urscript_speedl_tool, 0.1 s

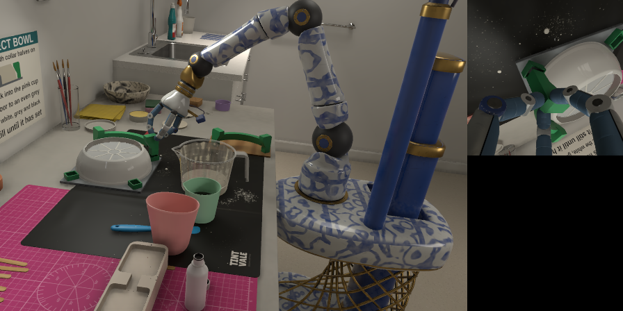R -187 463 1114, -45 85 -28, -61 -52 -60, 12, tips 0 -10 143, 14 7 144, -15 6 145. Base. Camera 549, 4 41 91, 99 -10 0

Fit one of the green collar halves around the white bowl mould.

speedl(in_tool([0.010, -0.007, 0.005, -0.02, 0.01, -0.10]), a=5)
rq_move(216)
set_thumb([0.000, 0.000, 0.000])
set_index([0.000, 0.000, 0.000])
set_middle([0.000, 0.000, 0.000])
set_base([0.000, 0.000, 0.00])
